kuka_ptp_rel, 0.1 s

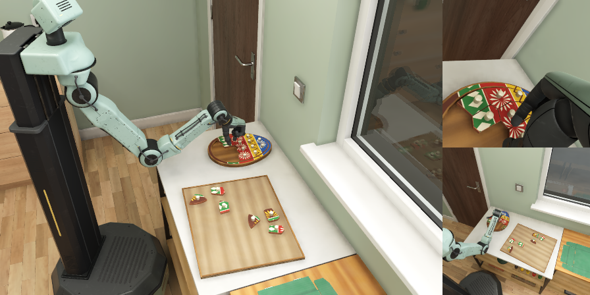R joints -21 26 99 21 -93 -29, 615 294 829, 0 0 -100, 56 83 0, 10, tips 19 35 149, 21 76 150, 8 53 88, -13 48 79. Torso joints 530. Base. Camera 762 -1345 2025, -10 79 -60, 99 11 -2

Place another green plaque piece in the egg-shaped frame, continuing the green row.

PTP_REL {A1 2.37, A2 -0.04, A3 0.40, A4 -0.38, A5 -0.12, A6 0.72}
GRIP(10.0)
